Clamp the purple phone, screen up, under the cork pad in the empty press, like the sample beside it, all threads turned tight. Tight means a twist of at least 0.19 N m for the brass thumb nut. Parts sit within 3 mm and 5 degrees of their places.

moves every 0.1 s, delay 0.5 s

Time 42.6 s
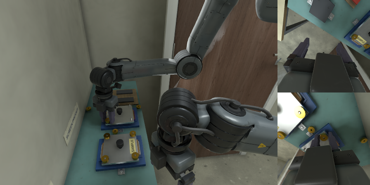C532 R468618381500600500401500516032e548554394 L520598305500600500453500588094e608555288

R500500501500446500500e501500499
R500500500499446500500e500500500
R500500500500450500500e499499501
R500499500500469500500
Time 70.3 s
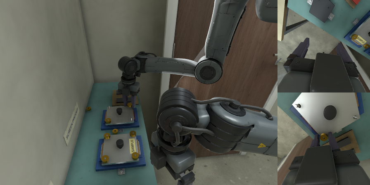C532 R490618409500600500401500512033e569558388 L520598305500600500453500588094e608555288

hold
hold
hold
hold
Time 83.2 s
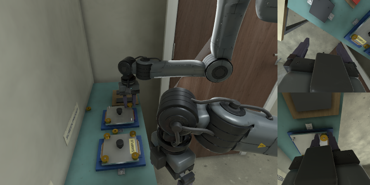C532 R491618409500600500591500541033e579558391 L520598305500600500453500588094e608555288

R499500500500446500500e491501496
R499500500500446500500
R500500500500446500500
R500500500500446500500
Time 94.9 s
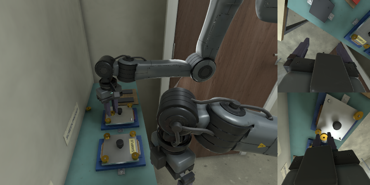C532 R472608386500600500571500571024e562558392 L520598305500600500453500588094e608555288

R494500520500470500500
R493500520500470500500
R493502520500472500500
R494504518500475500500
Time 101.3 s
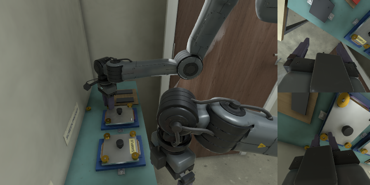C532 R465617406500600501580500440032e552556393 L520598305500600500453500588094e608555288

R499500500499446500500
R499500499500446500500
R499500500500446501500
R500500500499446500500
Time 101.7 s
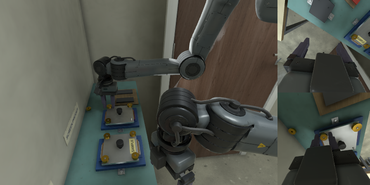C532 R465617406501600500598499519032e554556394 L520598305500600500453500588094e608555288

R500501500500447500500e493497504
R500500500500447500500
R500500500500446500500
R500501500500446500500
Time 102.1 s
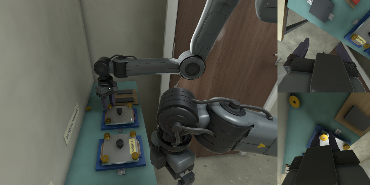C532 R465617406500600500552499586032e554556395 L520598305500600500453500588094e608555288

R500501500500446499500
R500500500499446499500
R499500500499446500500
R500500500500446500500
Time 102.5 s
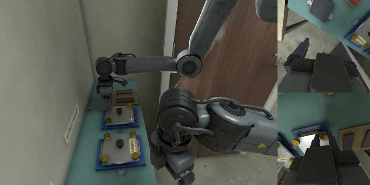C532 R465617406500600500472500596032e551555397 L520598305500600500453500588094e608555288

R501500500500450500500e491496510
R500500500500470500500
R500501499500490500500
hold
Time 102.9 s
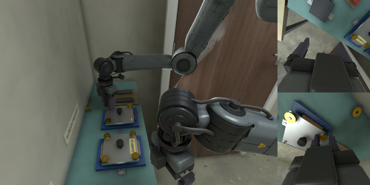C532 R465618406500600500410500543032e546553401 L520598305500600500453500588094e608555288

R500500500499500500467
hold
hold
R500500500
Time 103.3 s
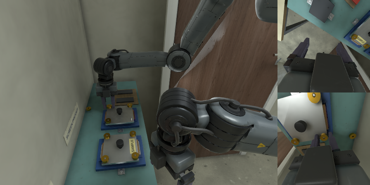C532 R465618406500600500401500486032e544552404 L520598305500600500453500588094e608555288

hold
hold
R500500500500504500500
R500500500500524500500
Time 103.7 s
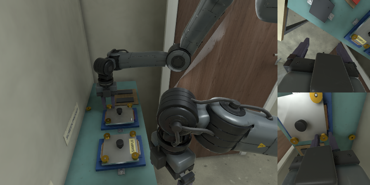C532 R465618406500600500401500485028e544552404 L520598305500600500453500588094e608555288

R500500500500544500500
R500500500500553500500
R500500500500555499500
R500500500500555499500
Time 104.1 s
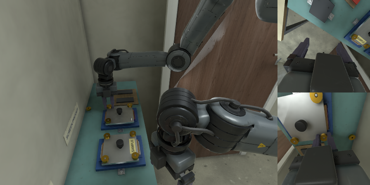C532 R465618406500600500401500488024e544552404 L520598305500600500453500588094e608555288

R500500500500555500500
R500500500500554500500
R500500500500554500500
R500500500500555500500
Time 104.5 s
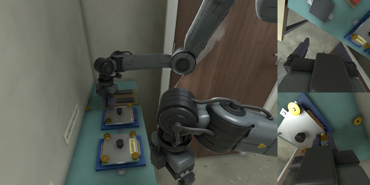C532 R465618406500600500419500558024e549555399 L520598305500600500453500588094e608555288

R500500500500555500500
R500500500500554500500
R500500500500554500500
R500500500500554500500
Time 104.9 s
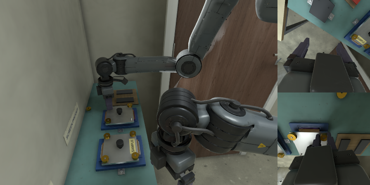C532 R465618406500600500489500599024e553556396 L520598305500600500453500588094e608555288

R500500500500554500500
R500500500500554500500
R500500500500554500500
R500500500500553500500
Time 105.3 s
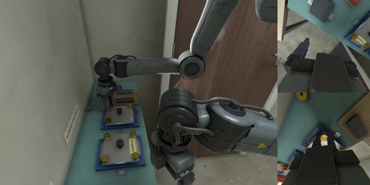C532 R465618406500600500567500574024e554556394 L520598305500600500453500588094e608555288

R500500500500553500500
R500500500500554500500
R500500500500554500500
R500500500500554500500
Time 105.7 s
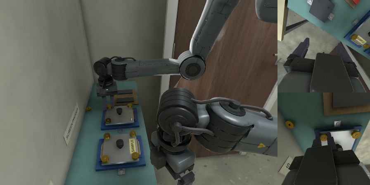C532 R465618406500600500600500500024e553556393 L520598305500600500453500588094e608555288

R499500500500554500500
R499500500500554500500
R499500500500554500500e486494491
R500500500500554500500e488495491
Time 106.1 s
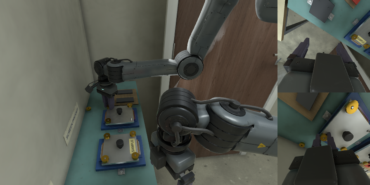C532 R465618406500600500568500427024e549555392 L520598305500600500453500588094e608555288

R500500500500551500510e490496493
R500500500500531500508
R500500500500510500500
hold
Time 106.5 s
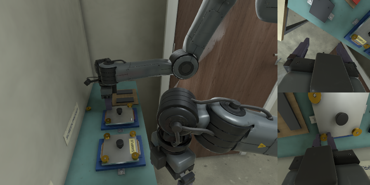C532 R465618406500600500491500400024e543553389 L520598305500600500453500588094e608555288

hold
hold
R499500500500500500500
hold
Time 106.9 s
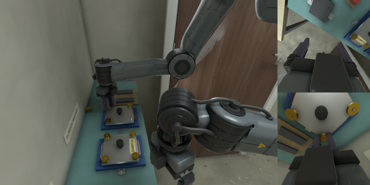C532 R465618406500600500445500416034e541552386 L520598305500600500453500588094e608555288

hold
hold
R500500500500477500500
R500500500500453500500
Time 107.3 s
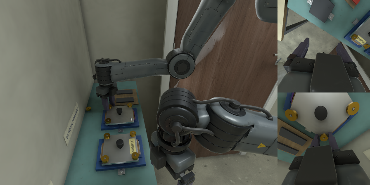C532 R465618406500600500445500416032e540552386 L520598305500600500453500588094e608555288

R501500501500446500500
R501500500500446500500
R500500500500446500500
R500500500499446500500
R500500500499446500500
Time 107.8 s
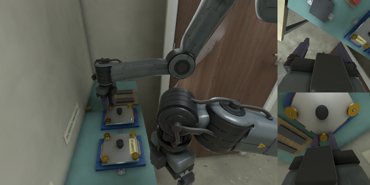C532 R464618406500600500467500406032e543553389 L520598305500600500453500588094e608555288

R500500500499447501500
R500500500500447501500
R500500500500446500500
R500500500500446500500
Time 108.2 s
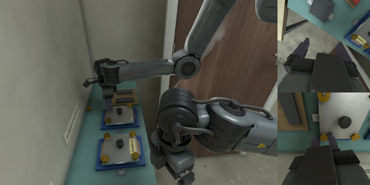C532 R465618406501600500549500413032e549555392 L520598305500600500453500588094e608555288

R500500500499446500500
R500500500499446500500
R499500500500446500500
R500500500500446500500
